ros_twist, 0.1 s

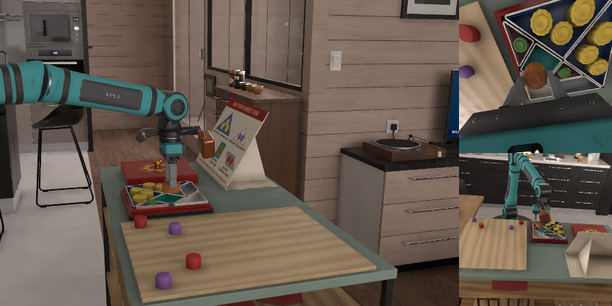R 647 374 94, 1 -1 -100, -20 98 -1, 46. Camera 667 -1063 512, 10 97 -23, 99 -10 1

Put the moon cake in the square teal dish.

twist: {linear: {x: -0.006, y: 0.011, z: -0.016}, angular: {x: 0.00, y: 0.00, z: 0.00}}
gripper: {position: 0.044}
